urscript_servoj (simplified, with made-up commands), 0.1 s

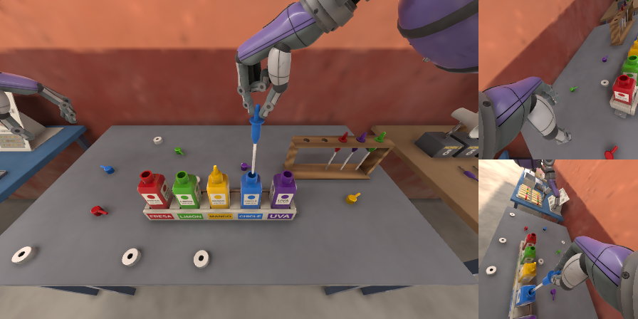R joints 124 40 -62 114 98 -81 17, 434 -32 356, 0 1 -100, 50 87 1, 0, tips 15 36 124, 16 56 125, 6 44 63, -10 42 56. L joints 116 83 -67 88 104 -77 -24, 491 437 287, 0 0 -100, -86 50 0, 65, tips 15 -7 125, 21 -86 126, 4 -87 126, -12 -86 121. Torso joints 408. Base. Head 0 45. Camera 175 0 491, 71 0 -71, 0 -100 0
right: servoj([2.1623, 0.7023, -1.0750, 1.9858, 1.7027, -1.4190, 0.3032])
right: rq_move(255)
right: set_thumb([0.015, 0.036, 0.124])
right: set_index([0.016, 0.056, 0.125])
right: set_middle([0.006, 0.044, 0.063])
right: set_ring([-0.010, 0.042, 0.056])
left: servoj([2.0206, 1.4422, -1.1675, 1.5413, 1.8153, -1.3411, -0.4123])
left: rq_move(83)
left: set_thumb([0.015, -0.007, 0.125])
left: set_index([0.021, -0.086, 0.126])
left: set_middle([0.004, -0.087, 0.126])
left: set_ring([-0.012, -0.086, 0.121])
set_torso([0.408])
set_base([0.000, 0.000, 0.0000])
set_head([0.0003, 0.7859])

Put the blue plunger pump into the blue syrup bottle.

right: servoj([2.0856, 0.7348, -1.0958, 2.0479, 1.6415, -1.3612, 0.3072])
right: set_thumb([0.016, 0.048, 0.120])
right: set_index([0.018, 0.044, 0.121])
right: set_ring([-0.010, 0.042, 0.057])
left: set_index([0.021, -0.087, 0.126])
left: set_ring([-0.012, -0.087, 0.121])
